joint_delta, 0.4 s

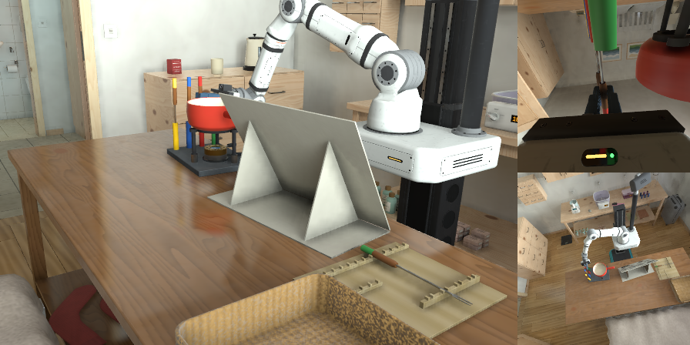R joints 78 60 94 100 94 26, 398 -527 189, 99 9 15, -9 100 0, 12. Torso joints 513. Base. Camera 1126 914 449, -53 -79 -31, -83 55 1

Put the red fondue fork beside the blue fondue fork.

R500501500500500499518 B500500500
